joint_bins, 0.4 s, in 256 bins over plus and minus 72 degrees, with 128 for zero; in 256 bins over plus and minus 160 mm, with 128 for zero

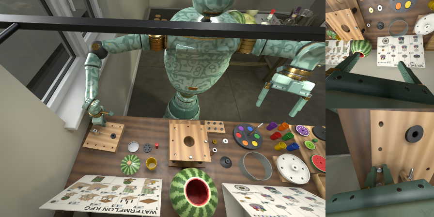R joints 87 78 -115 80 -104 66 -115, 384 -566 49, 0 0 -100, 99 15 0, 19. L joints 110 62 -75 119 124 -106 71, 472 249 421, 47 -16 -87, 34 94 1, 110. Torso joints 362. Base. Camera 810 -176 877, -56 -2 -83, -5 100 1

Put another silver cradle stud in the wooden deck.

129 129 128 129 127 130 128 22 128 128 128 128 128 128 128 255 128 128 128 128
